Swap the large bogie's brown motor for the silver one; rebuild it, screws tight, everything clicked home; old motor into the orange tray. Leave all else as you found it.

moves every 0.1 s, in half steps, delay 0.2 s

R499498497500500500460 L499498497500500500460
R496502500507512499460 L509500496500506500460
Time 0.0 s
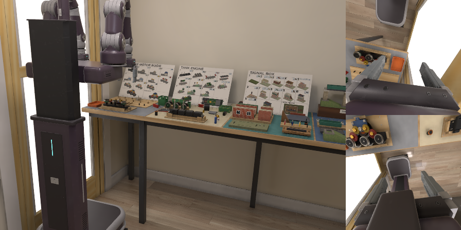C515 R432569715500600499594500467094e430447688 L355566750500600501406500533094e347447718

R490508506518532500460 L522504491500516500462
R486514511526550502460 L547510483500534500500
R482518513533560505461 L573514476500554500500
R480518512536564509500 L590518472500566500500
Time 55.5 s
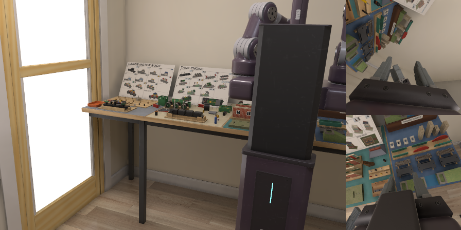C515 R711562634529577557589500454050e682452580 L667560641584506554485407534060e623488613

B510532502
B512539503
B514545504
B515550504
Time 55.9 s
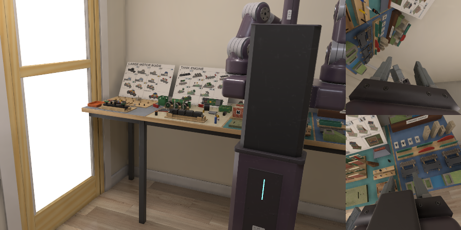C515 R703562642529577557589500455050e675452587 L659560648584506555485407534060e615489621

R497498501 B517555504
B519560504
B520564505
B520567505
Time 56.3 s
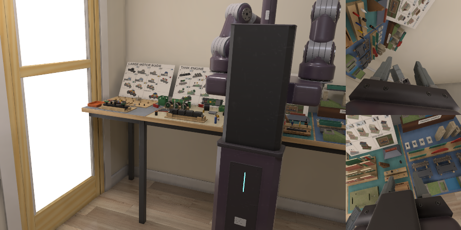C515 R686562658528577558590500456050e659452603 L642560664583506555484407534060e599489635

B521568505
B522570506
B522571506
B521570505
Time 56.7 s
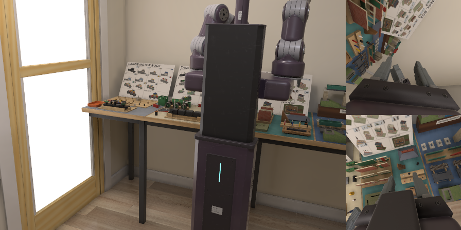C515 R663561680527577558590500457050e637452624 L619560684582506557484407534060e577488655

B521569505
B521567506
B520565505
B519562505
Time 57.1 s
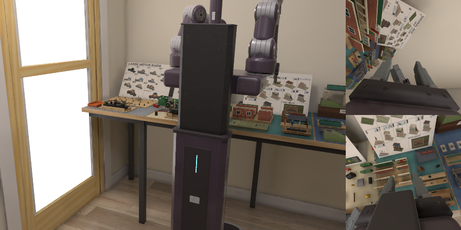C515 R639561702527577558591500458050e614452646 L595560706581506558483407533060e553488676

B518558504
B516553504
B515548504
B513542503
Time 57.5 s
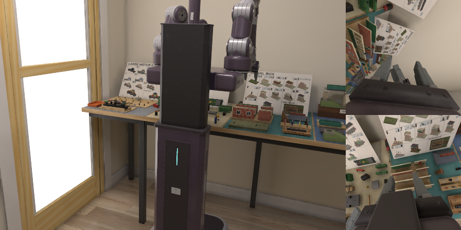C515 R616561722526577559592500460050e592452665 L572560725580506559483407533060e531488694

B511535503
B508528502
B507521502
B504514501
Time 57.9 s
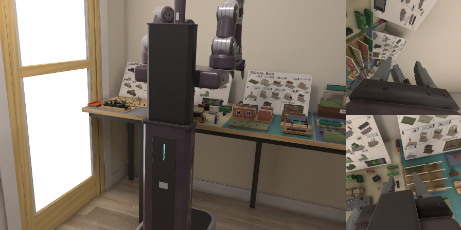C515 R601561735525577559592500461050e578452678 L557560738580506560482407533060e516488707

hold
hold
hold
hold
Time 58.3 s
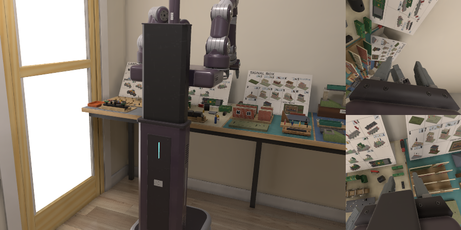C515 R595561739525577559592500461050e572452682 L551560742580506560482407533060e511488711

hold
hold
hold
hold
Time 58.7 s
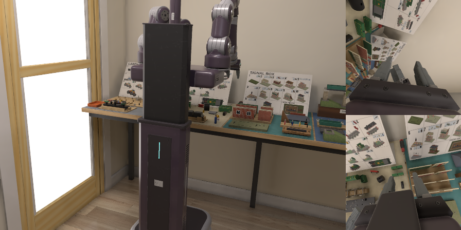C515 R596562739525577559592500461050e572452682 L552560742580506560482407533060e511488711

hold
hold
hold
R503510508498500499468
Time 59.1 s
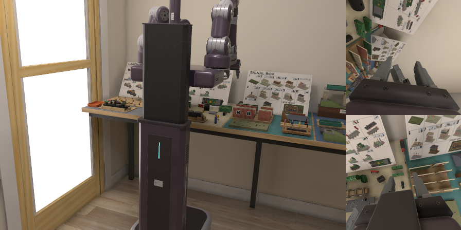C515 R596561739525577559592500461050e572452682 L552560742580506560482407533060e511488711

R508526520497500501500
R516548535495500502500
R525566548492500503500
R528576556491500504500
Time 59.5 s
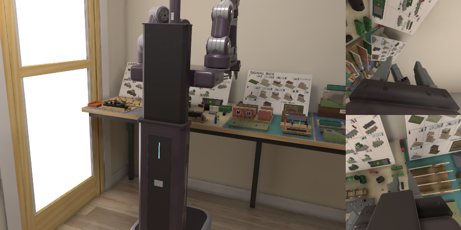C515 R597564741525577558592500461018e574454685 L552560742580506560482407533060e511488711

R528580559491500504500
R528580559490500502500
R528578559490500502500
R528578559492500503500
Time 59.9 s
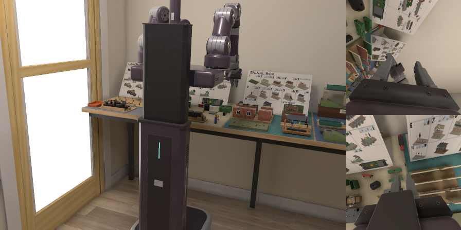C515 R603580753522582553592500461018e580468698 L552560742580506560482407533060e511488711

R528580559492498503500
R528578559
R528570556497500501500
R519552543
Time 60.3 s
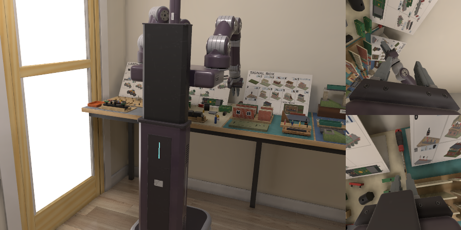C515 R609598766520586547592499462018e584486708 L552560742580506560482407533060e511488711

R512532529
R504514513
hold
hold
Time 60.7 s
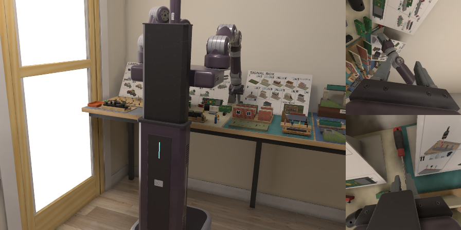C515 R613610776519587545592499462018e586502712 L552560742580506560482407533060e511488711

hold
R502508505
R507522513
R512536521501500498500
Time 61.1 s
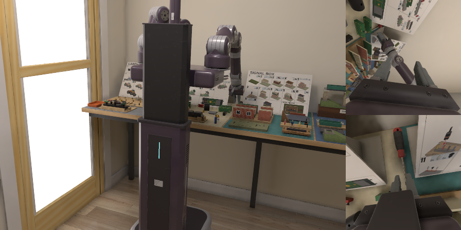C515 R613610776520587546592499462018e586503713 L552560742580506560482407533060e511488711

R513540527
R509536522e496570491
R506524514
R503516508
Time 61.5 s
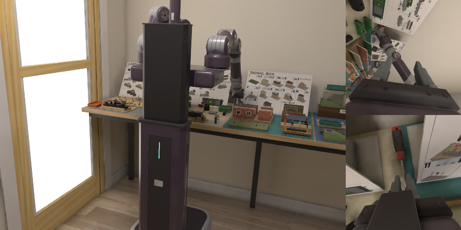C515 R615618781520587546592499462018e587513714 L552560742580506560482407533060e511488711

R504510506
R501506503
hold
hold
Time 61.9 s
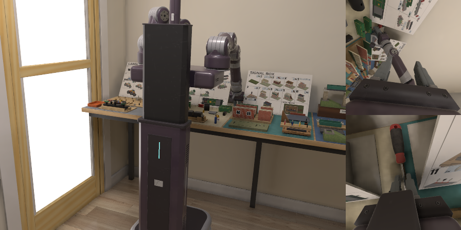C515 R617622783520587546592499462018e586522712 L552560742580506560482407533060e511488711

hold
R498498499500500500482
hold
hold
hold
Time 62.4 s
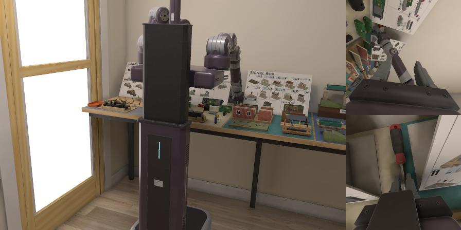C515 R617623783520587546592499462013e586522712 L552560742580506560482407533060e511488711

hold
hold
R499492497
R498482499
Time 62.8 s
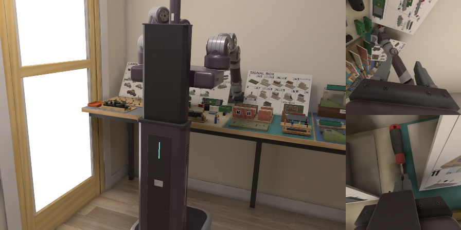C515 R617623784520587546592499462005e586522712 L552560742580506560482407533060e511488711

R499470497
R496460494497500501500
R496450491496500503500
R493444487494500504500
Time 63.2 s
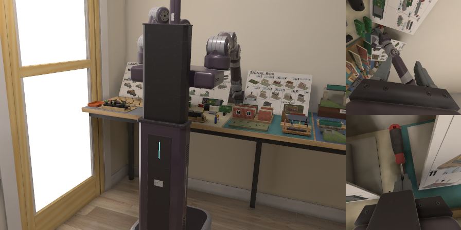C515 R617620783520587546592499462005e586519712 L552560742580506560482407533060e511488711

R494444486492500503500
R495452488
R496468491495500502500
R496484496
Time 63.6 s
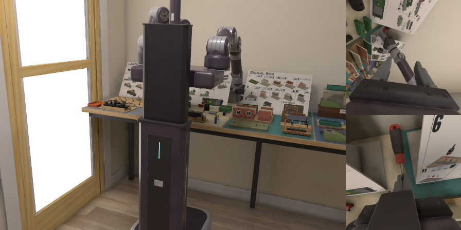C515 R616609781518589542592499462005e586507712 L552560742580506560482407533060e511488711

hold
hold
hold
R495486488500500500500 L489500490500516500500
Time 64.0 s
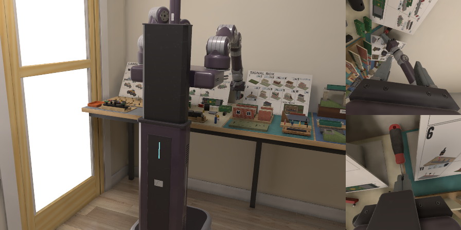C515 R615605780518590540593499462005e586504712 L552560742580506560482407533060e511488711

R488474474496502503500 L479500483500534500500
R479454458493502505500 L471500478498546499500
R470440440488502505500 L466500474499554497500
R465430427486500506500 L463498472501558498500
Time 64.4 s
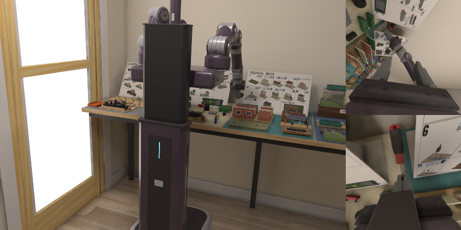C515 R614602777517591539592499461005e586500711 L550560740588506548488407535060e506489716

R464430419480498508500 L461498471501558498500
R464434417478494509500 L462500469500558500500
R464436417476490508500 L463502472500558500500
R464436417474488507500 L463502475502552501500
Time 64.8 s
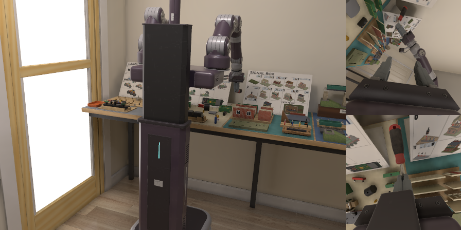C515 R607588762513595529593499462005e583482705 L542560735599505510501407538060e486489730

R464438417474488507500 L466502478502544501500
R467442423478490509500 L478500487500526500500
R471450434483488507500
R472468453496470509500
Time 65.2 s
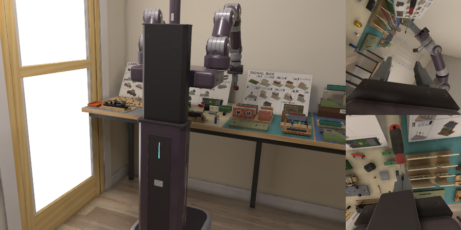C515 R600575745506599513595498470005e579466696 L535561730597506477514407534060e477489736

R470484467510448512500
R471490474517438511500 L499500497
R471490474519436512500
R469488473519436512500
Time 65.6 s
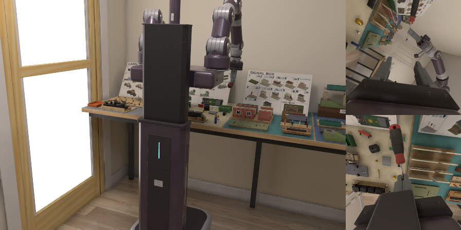C515 R594570736496599514600505497005e577459689 L535561730597506475514407534060e477490736

R469488473521436513500
R468490470521436513500
R468490470521436513500
R468488470521436513500
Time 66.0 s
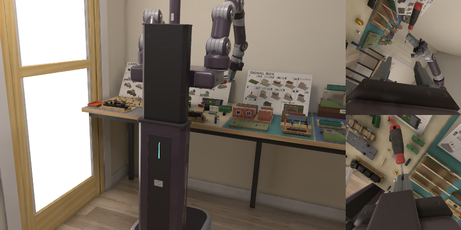C515 R588568731479595522590510543005e578457682 L535561730597506475514407534060e476490736

R468488470519436512500
R468488470519436512500
R471490470519438512500
R474490471517444511500
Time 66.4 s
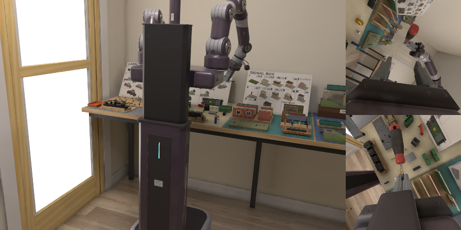C515 R581566725460589521560508580005e580458678 L535561730597506475514407534060e476490736

R479492476515456510500
R486494484508474506500
hold
R498498499
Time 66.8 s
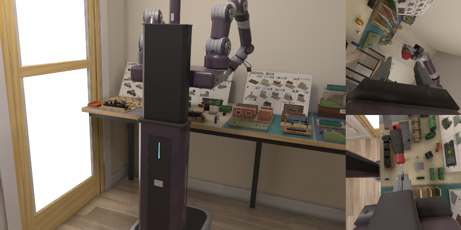C515 R576564719447584514526500596005e582460677 L535561730597506475514407534060e476490736

hold
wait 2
R499498497 L501498498
R500498496 L502496496
hold
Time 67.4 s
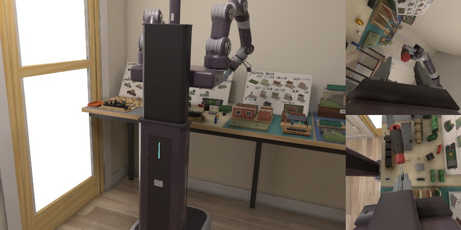C515 R576564719447584514525500597005e582460677 L535561730597506475514407534060e476490736

L501498498
hold
hold
L511498496502502501490
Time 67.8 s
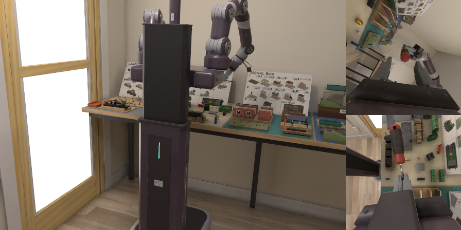C515 R576564719447584514525500597005e582460677 L535561730597506475514407534060e477490736

L526496493
L552494486501502503500
L571496480
R501498498 L576498478
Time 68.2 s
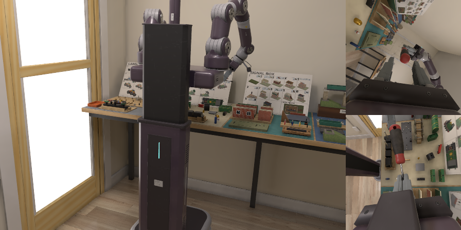C515 R576564719447584513525500597005e582460677 L538561729596506474515407534050e479489736

L571502480
L553502484
L532502489
L513500493
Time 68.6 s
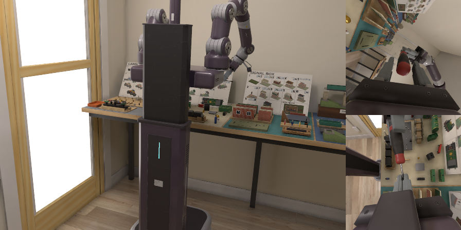C515 R576564719447584513525500597005e582460677 L553561726596507473516407534050e492489732

L502498496
hold
hold
L498498499500500500460
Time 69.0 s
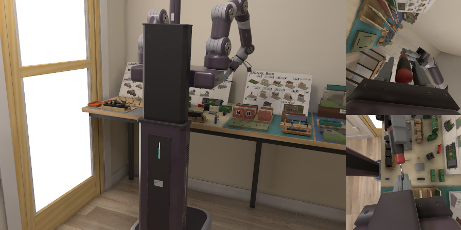C515 R576564719447584514525500597005e582460677 L558561724596507474516407534050e496489730

L499498497500500500460
L499498497500500500460
L499500497500500500490
L498500499500500500490
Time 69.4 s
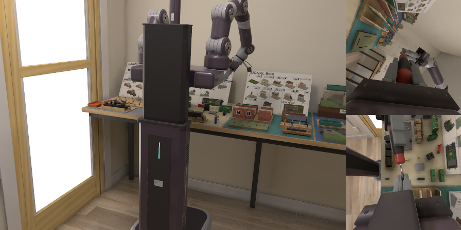C515 R576564719447584513525500597005e582460677 L558561724596507474516407534031e496489730

L498498499500500500490
hold
hold
hold
